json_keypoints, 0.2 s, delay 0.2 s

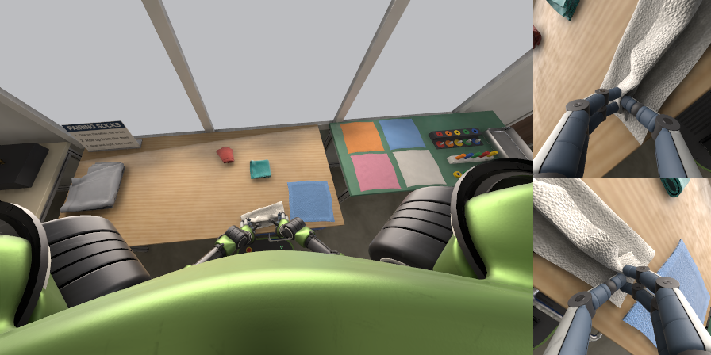R 281 -97 832, 62 0 -79, 65 -55 52, 0, tips 0 -3 145, 12 9 147, -12 2 145. L 266 77 831, 61 0 -79, -67 -54 -52, 1, tips 0 8 146, 12 -9 148, -12 -11 147. Base. Head -5 66. Camera 90 -5 1821, 41 -4 -91, -9 -100 0
{"right": {"points": [206.7, -96.0, 926.3, 274.2, -91.0, 826.8, 287.3, -102.0, 837.1], "thumb": [0.0, -3.0, 144.7], "index": [11.5, 9.2, 147.3], "middle": [-11.5, 2.1, 145.3]}, "left": {"points": [192.4, 77.6, 926.0, 259.2, 71.7, 826.0, 273.0, 82.9, 836.6], "thumb": [0.0, 7.8, 145.6], "index": [11.5, -9.2, 148.0], "middle": [-11.5, -10.9, 147.4]}, "base": [0.0, 0.0, 0.000], "head": [-0.087, 1.150]}

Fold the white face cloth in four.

{"right": {"points": [206.9, -96.6, 926.4, 274.4, -91.1, 826.8, 287.6, -102.0, 837.1], "thumb": [0.0, 12.3, 136.3], "index": [11.5, -6.8, 140.1], "middle": [-11.5, -7.4, 140.5]}, "left": {"points": [202.5, 78.9, 926.8, 269.5, 73.3, 826.9, 282.8, 84.1, 837.2], "thumb": [0.0, -9.6, 137.2], "index": [11.5, 6.6, 140.9], "middle": [-11.5, 3.5, 140.8]}, "base": [-0.2, -0.1, 0.000], "head": [-0.086, 1.150]}
